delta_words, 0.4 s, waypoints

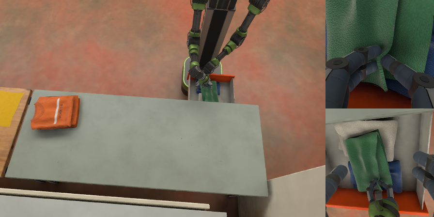R 379 1696 945, 16 98 -12, -98 17 7, 90, tips 0 -54 146, 12 53 147, -12 53 147. L 450 1897 1097, 32 92 -22, -94 33 1, 0, tips 0 9 147, 12 -7 148, -12 -8 147. Base. Camera 2599, 1 91 40, 100 -2 0

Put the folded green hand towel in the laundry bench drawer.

R open 1t500500500i500500500m500500500 L left 2 up 6 away 1 open 1t500482492i500516494m500514495 B500500500
